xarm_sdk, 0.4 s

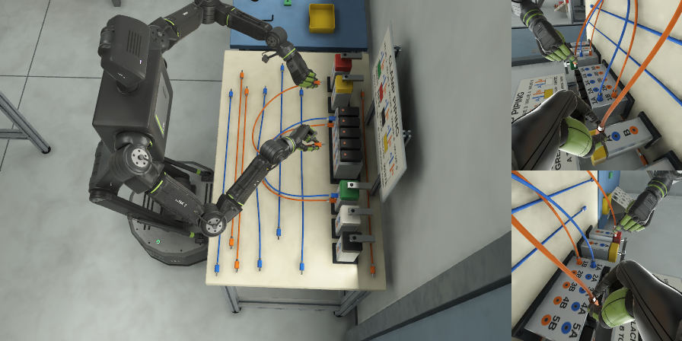R 608 -10 153, 81 -2 -58, 3 100 0, 2, tips 13 34 124, 16 57 125, 7 45 62, -10 43 56, -22 41 51. L 608 253 149, 81 2 -59, -3 100 0, 2, tips 15 -34 124, 16 -57 126, 6 -45 63, -10 -43 56, -22 -42 51. Base. Camera 449 -786 1607, -3 42 -91, 100 4 -1
right.set_servo_cartesian([607.6, -10.5, 152.6, 179.6, 54.3, 178.2])
right.set_gripper_position(14)
right.move_thumb(13.2, 34.3, 123.8)
right.move_index(16.0, 56.6, 125.0)
right.move_middle(6.7, 45.1, 62.4)
right.move_ring(-10.5, 42.6, 56.1)
right.move_little(-22.1, 41.5, 51.0)
left.set_servo_cartesian([607.5, 253.3, 148.7, 179.7, 53.7, -178.8])
left.set_gripper_position(16)
left.move_thumb(14.6, -34.2, 124.0)
left.move_index(15.8, -56.8, 125.8)
left.move_middle(6.3, -45.1, 62.6)
left.move_ring(-10.1, -43.3, 55.8)
left.move_little(-21.8, -41.6, 50.6)
base.move(0.0, 0.0, 0.0)

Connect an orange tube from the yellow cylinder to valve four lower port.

right.set_servo_cartesian([633.5, -2.8, 92.3, 179.8, 54.3, 179.8])
right.set_gripper_position(4)
right.move_thumb(17.6, 59.1, 114.1)
right.move_index(20.9, 33.1, 113.5)
right.move_middle(6.6, 45.2, 62.7)
right.move_ring(-10.2, 42.5, 56.6)
right.move_little(-21.5, 41.5, 51.3)
left.set_servo_cartesian([635.2, 248.9, 92.7, 180.0, 53.6, -180.1])
left.set_gripper_position(0)
left.move_thumb(16.6, -45.2, 121.0)
left.move_index(17.9, -44.7, 121.8)
left.move_middle(6.3, -45.1, 62.5)
left.move_ring(-10.2, -43.6, 55.6)
left.move_little(-21.4, -41.4, 50.9)
base.move(-0.2, 0.0, 0.0)
